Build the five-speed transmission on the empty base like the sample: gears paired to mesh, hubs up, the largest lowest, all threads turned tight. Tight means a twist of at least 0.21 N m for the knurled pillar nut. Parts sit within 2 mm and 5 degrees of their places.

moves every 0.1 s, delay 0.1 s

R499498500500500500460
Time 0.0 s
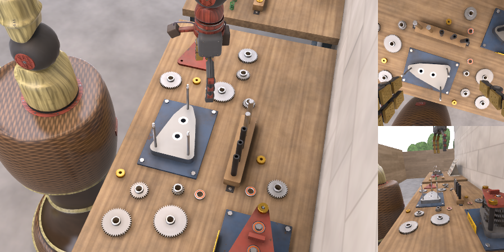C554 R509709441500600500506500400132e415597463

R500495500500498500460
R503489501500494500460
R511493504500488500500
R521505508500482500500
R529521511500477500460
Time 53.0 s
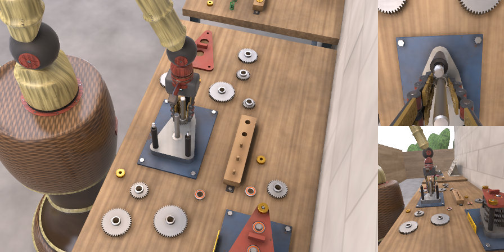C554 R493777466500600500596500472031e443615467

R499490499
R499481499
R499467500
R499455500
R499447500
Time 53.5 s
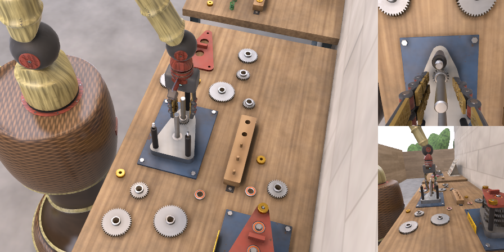C554 R493769466500600500596500472044e437611467

R498446498
R498452491
R498460480
R497476465
R496489452
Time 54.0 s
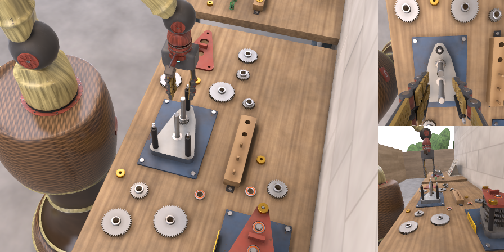C554 R492745462501600500596499472044e418602467

R494501446
R494506444
R493509444
R493510444
R493510445
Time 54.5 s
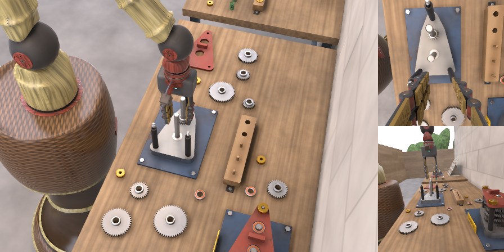C554 R490744436500600501596500472044e419602460

R493511445
R493513446
R493516447
R494519448
R494523450
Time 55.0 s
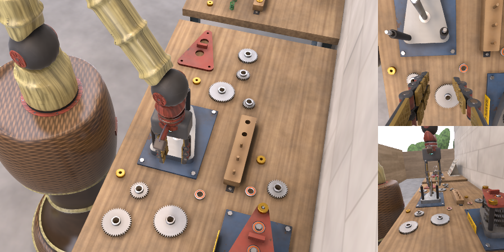C554 R487751408500600501596500472044e426606447

R494529454
R494535459
R495541468
R496544477
R498542487
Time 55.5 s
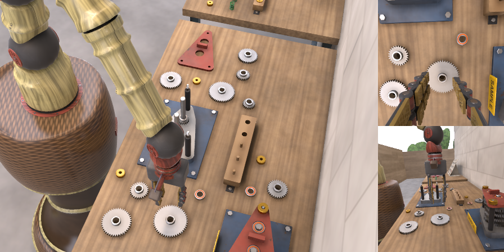C554 R485767386500600502596501472044e436617430

R499536495
R499525500
R498516501
R498507501
hold
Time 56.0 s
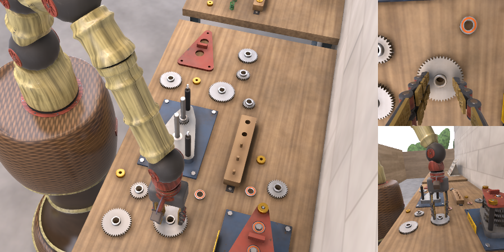C554 R485784382500600501596500472044e443627422

hold
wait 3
R499498502
hold
hold
hold
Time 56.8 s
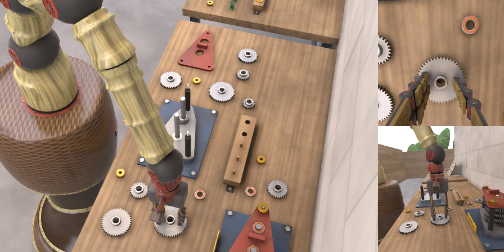C554 R485785383500600500596500472044e444627422

R498499501500500500472
R498499502
hold
hold
hold
hold
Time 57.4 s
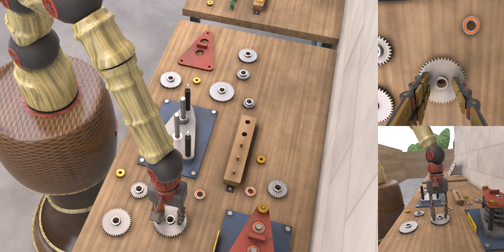C554 R484785383500600500596500472040e444627422

hold
hold
hold
hold
R499491501
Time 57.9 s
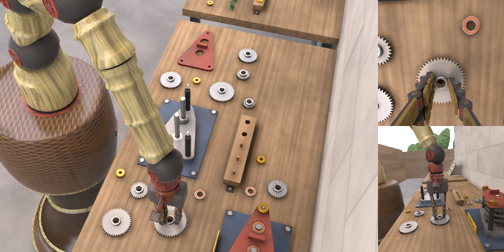C554 R485785383500600500596500472026e444627422

R499480503
R500463506
R500451512
R500447521500501500500
R501450530500502500500
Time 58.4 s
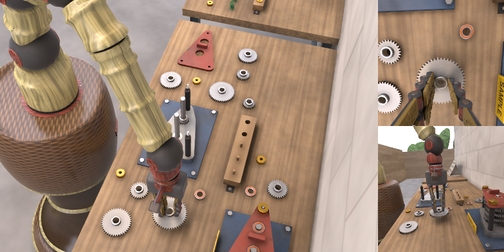C554 R485773385500600500596500472025e438619428

R502456538
R503461543
R503466547501501500500
R502471550
R502475552501501500500
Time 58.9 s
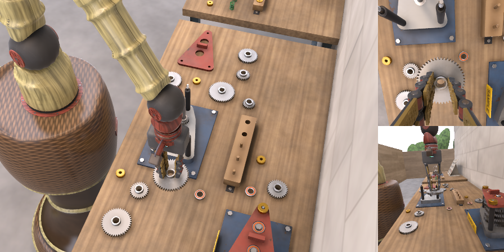C554 R486752404500600499595500470025e426607446

R503477554
R503479555501501500500
R503481555
R503486555501501499500
R503491553
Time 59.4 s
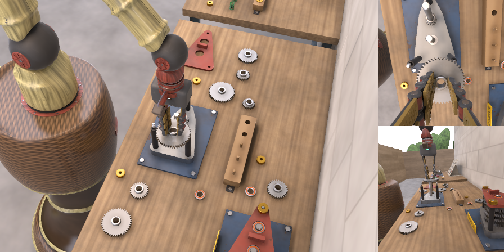C554 R487742432500600499595500469025e416601460

R502503543501501500500
R501513530
R500517516
R500512505
R499505500
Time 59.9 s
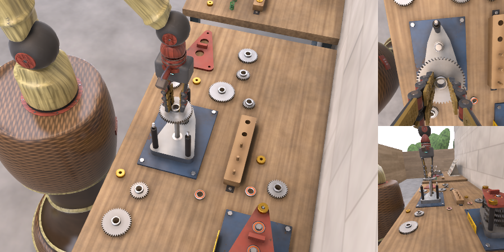C554 R488745451500600499595500467025e416602464

hold
hold
hold
hold
hold
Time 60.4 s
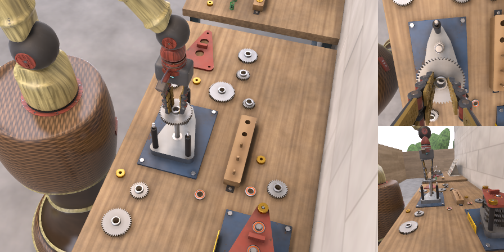C554 R488747451500600500595500467025e417602464

R500497499
hold
R499498499
hold
hold
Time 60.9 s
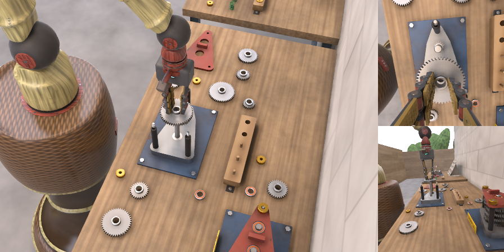C554 R489748451500600500595500467025e417602464

hold
R499498499500501500500
R499500499
R499502500
R499504500
R499505500
